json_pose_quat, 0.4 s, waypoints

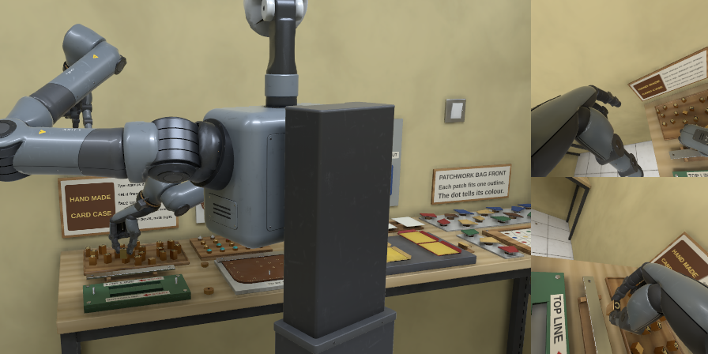R 557 111 85, 5 4 -100, 89 45 6, 4, tips 16 32 123, 25 60 125, 6 44 65, -13 42 58. L 569 206 415, 0 0 -100, -100 0 0, 71, tips 17 13 122, 29 -105 124, 6 -44 75, -13 -40 67. Base. Camera -787 705 578, 77 -61 -21, -62 -78 0
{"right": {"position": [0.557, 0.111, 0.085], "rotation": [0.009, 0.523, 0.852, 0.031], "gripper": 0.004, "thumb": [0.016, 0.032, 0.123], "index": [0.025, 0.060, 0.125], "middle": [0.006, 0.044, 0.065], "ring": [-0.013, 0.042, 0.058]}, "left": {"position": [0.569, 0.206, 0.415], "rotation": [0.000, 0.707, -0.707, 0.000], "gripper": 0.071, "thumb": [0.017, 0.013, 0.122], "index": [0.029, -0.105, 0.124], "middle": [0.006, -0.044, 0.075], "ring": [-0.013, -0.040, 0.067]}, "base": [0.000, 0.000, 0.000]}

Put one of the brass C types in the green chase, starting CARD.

{"right": {"position": [0.483, 0.107, 0.084], "rotation": [0.028, 0.746, 0.664, 0.052], "gripper": 0.000, "thumb": [0.019, 0.041, 0.121], "index": [0.024, 0.051, 0.122], "middle": [0.006, 0.045, 0.063], "ring": [-0.013, 0.043, 0.056]}, "left": {"position": [0.570, 0.207, 0.414], "index": [0.029, -0.105, 0.123], "middle": [0.006, -0.044, 0.076]}}
